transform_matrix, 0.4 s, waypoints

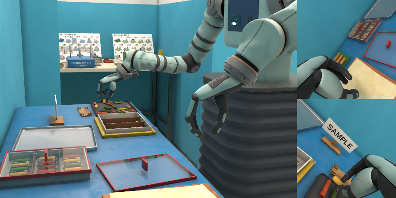R 481 -312 864, 17 -1 -99, 97 -15 17, 1, tips 12 29 104, 13 50 106, 6 36 61. L 388 430 963, 0 0 -100, -98 17 0, 22, tips 13 -22 105, 17 -56 105, 3 -57 105. Base. Camera 673 1021 1166, -26 -94 -22, -96 26 2
right matrix: 0.145 0.975 0.169 0.481 0.989 -0.146 -0.009 -0.312 0.015 0.168 -0.986 0.864; gripper: 0.001; thumb: 0.012 0.029 0.104; index: 0.013 0.050 0.106; middle: 0.006 0.036 0.061
left matrix: -0.174 -0.985 -0.002 0.388 -0.985 0.174 -0.003 0.430 0.003 0.001 -1.000 0.963; gripper: 0.022; thumb: 0.013 -0.022 0.105; index: 0.017 -0.056 0.105; middle: 0.003 -0.057 0.105
base: 0.000 0.000 0.000

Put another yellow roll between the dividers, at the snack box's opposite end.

right matrix: 0.049 0.939 0.341 0.490 0.999 -0.051 -0.003 -0.175 0.015 0.341 -0.940 0.860; gripper: 0.000; thumb: 0.012 0.031 0.104; index: 0.013 0.048 0.105; middle: 0.006 0.037 0.062
left matrix: -0.174 -0.985 -0.001 0.387 -0.985 0.174 -0.004 0.430 0.004 0.000 -1.000 0.963; index: 0.017 -0.056 0.106
